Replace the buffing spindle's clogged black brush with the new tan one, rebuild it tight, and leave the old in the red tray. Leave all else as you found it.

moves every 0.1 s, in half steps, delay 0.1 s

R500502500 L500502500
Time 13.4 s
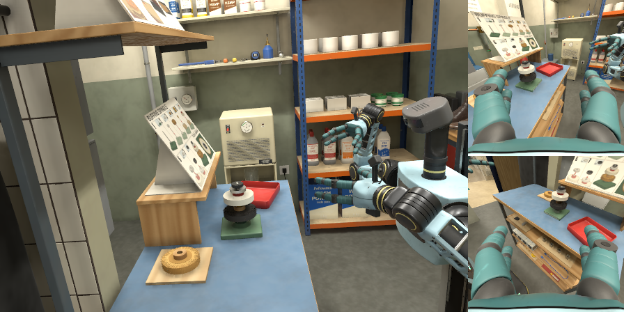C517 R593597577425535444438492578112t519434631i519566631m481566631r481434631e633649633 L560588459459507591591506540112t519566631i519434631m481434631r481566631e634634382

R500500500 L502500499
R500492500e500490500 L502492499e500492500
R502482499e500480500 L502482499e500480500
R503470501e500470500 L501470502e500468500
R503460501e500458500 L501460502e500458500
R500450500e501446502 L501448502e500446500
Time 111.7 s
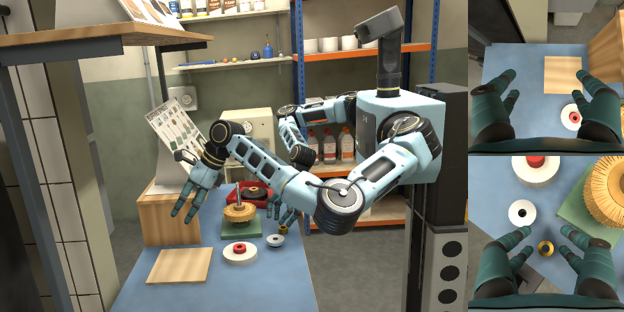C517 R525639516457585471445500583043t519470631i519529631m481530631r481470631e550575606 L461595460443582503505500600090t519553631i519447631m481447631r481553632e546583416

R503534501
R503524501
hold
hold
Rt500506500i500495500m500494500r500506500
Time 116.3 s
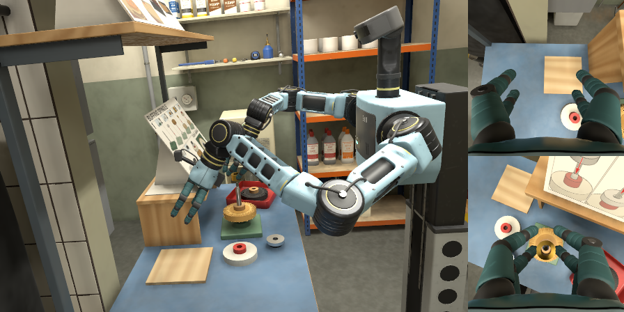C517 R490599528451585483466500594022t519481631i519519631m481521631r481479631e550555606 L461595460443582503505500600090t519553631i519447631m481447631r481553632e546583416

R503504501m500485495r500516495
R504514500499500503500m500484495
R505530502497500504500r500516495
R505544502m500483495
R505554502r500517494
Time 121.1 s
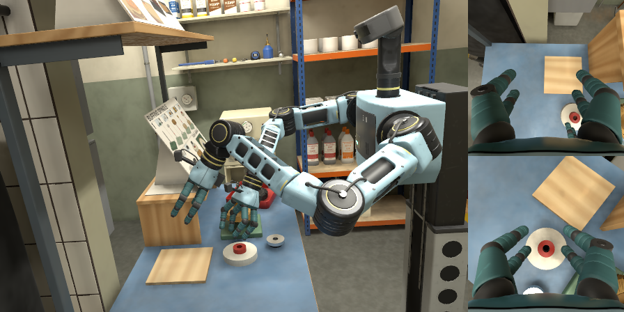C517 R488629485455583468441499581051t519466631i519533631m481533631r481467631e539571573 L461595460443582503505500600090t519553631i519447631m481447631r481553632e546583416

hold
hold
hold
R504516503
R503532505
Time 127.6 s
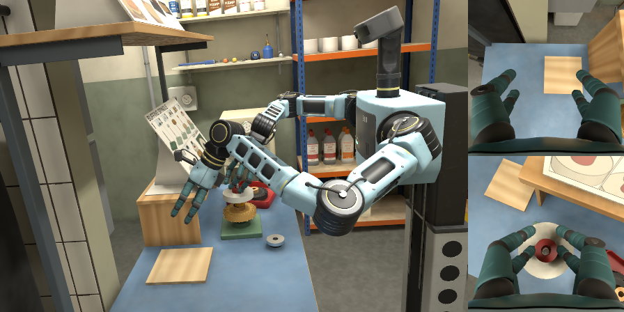C517 R490611528448583482466500594029t519477631i519523631m481525631r481475632e550562608 L461595460443582503505500600090t519553631i519447631m481447631r481553632e546583416

Rr500519494
hold
Rr500519494
Rm500480494
Rt500493500i500507500m500486495r500514495
Rt500489500i500511500m500492496r500508496
Rm500493496r500506496
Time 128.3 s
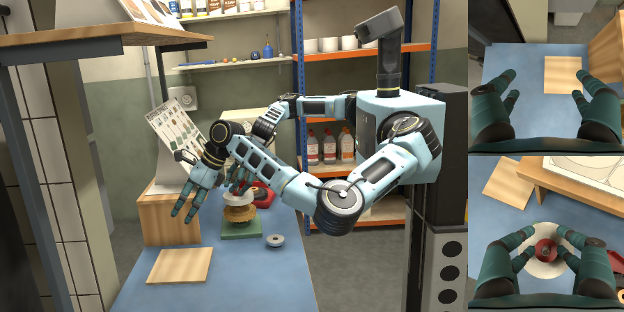C517 R490613528448583482466499594035t519474631i519525631m481525631r481475631e550563608 L461595460443582503505500600090t519553631i519447631m481447631r481553632e546583416

Rm500495497r500505497
Rm500496498r500504498
Rm500498499r500503499
Rm500499499r500501499
Rm500501500r500499500
R503496501m500502500r500499500
R503480501m500503501r500498501
R503458501m500505501r500496501
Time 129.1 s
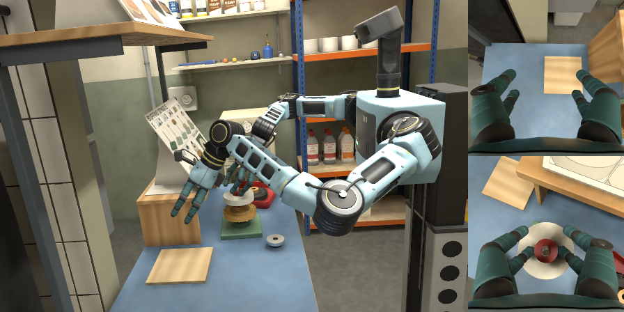C517 R490613528448583482466499594051t519466631i519533631m481527629r481473630e550563608 L461595460443582503505500600090t519553631i519447631m481447631r481553632e546583416

R503436501m500505501r500495501
R506424494500498500500m500505501r500495501
R520428478499494498500
R536442457501488497500t500495500i500506500m500507500r500492500e491464480
R557464434503480496500t500492500i500508500m500509500r500491500
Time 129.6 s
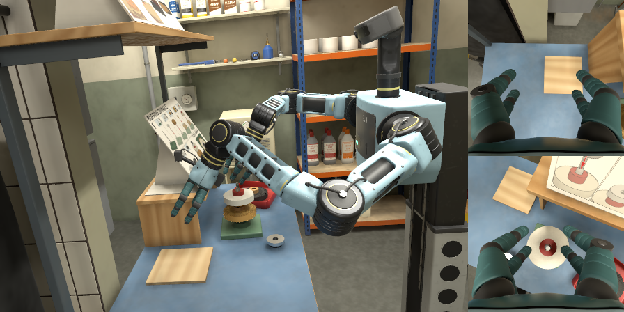C517 R491600527448583480464500593051t519466631i519533631m481533631r481467631e550558608 L461595460443582503505500600090t519553631i519447631m481447631r481553632e546583416

R573484413503474494500
R581506404505470493500
R582526401503468494500
R577552409503470494500
R570574417502474495500i500501500
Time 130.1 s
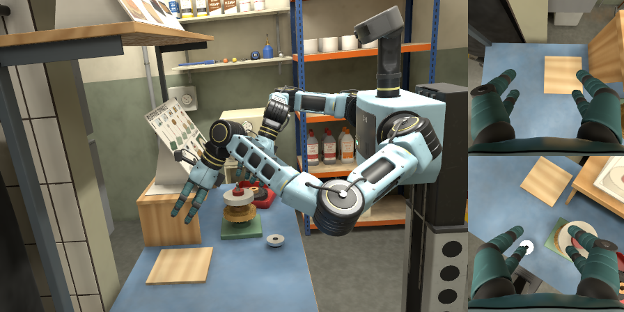C517 R506599509456586474448499585066t519459631i519541631m481541631r481459631e546554599 L461595460443582503505500600090t519553631i519447631m481447631r481553632e546583416

R559596433502478495500
R547612448500482496500
R535620464501488497500
R524620477499492498500
R515604487
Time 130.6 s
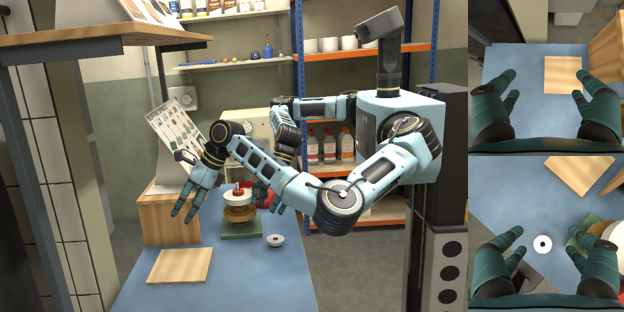C517 R515619497462588470437500578066t519459631i519541631m481541631r481459631e542562590 L461595460443582503505500600090t519553631i519447631m481447631r481553632e546583416

R509582495500498500500
R506558499
R504540500
R503524501
hold
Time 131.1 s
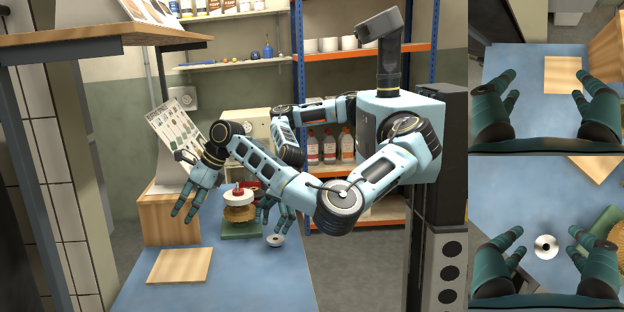C517 R517633495463588470436500577066t519459631i519541631m481541631r481459631e541570587 L461595460443582503505500600090t519553631i519447631m481447631r481553632e546583416

hold
R501502502
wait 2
R501516502
R502530503
R502542503
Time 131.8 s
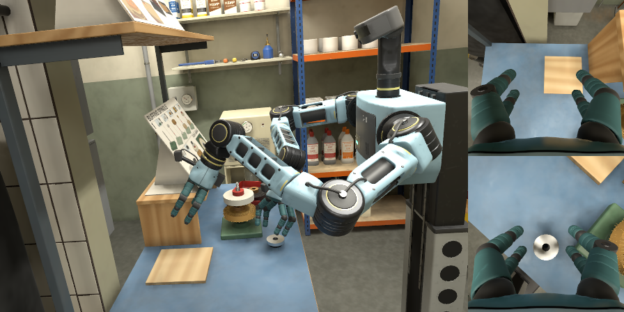C517 R517635496463588470436500577066t519459631i519541631m481541631r481459631e541571587 L461595460443582503505500600090t519553631i519447631m481447631r481553632e546583416

R501546502
R503542501
R503534501
R503522501
hold
